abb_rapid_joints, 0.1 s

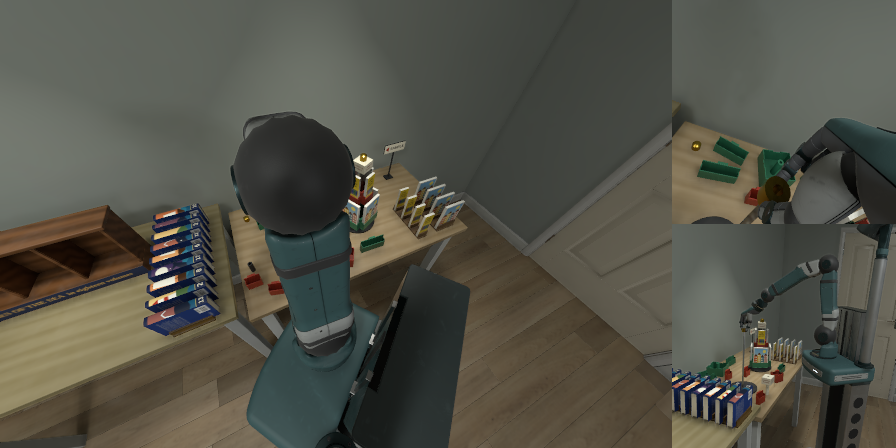R joints 43 -2 127 17 19, 417 -295 379, 17 11 -98, 53 -85 0, 11, tips 16 29 124, 16 64 125, 6 45 62. Torso joints 646. Base. Head -62 50. Camera -25 105 873, 29 -57 -77, -89 -46 0
MoveAbsJ [42.7,-2.2,126.7,16.8,19.2], vmax, fine, tool0;
g_MoveTo 10.8;
Set_thumb [16.2,28.6,123.8];
Set_index [15.9,64.0,124.8];
Set_middle [6.5,44.7,62.4];
Set_torso [645.7];
Set_base [0.0,0.0,0.0];
Set_head [-62.5,50.3];

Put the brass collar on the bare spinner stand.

MoveAbsJ [42.6,-1.7,127.5,15.5,19.2], vmax, fine, tool0;
g_MoveTo 0.0;
Set_thumb [18.0,42.6,119.7];
Set_index [17.5,51.2,120.3];
Set_middle [6.5,44.7,62.3];
Set_head [-62.4,50.3];
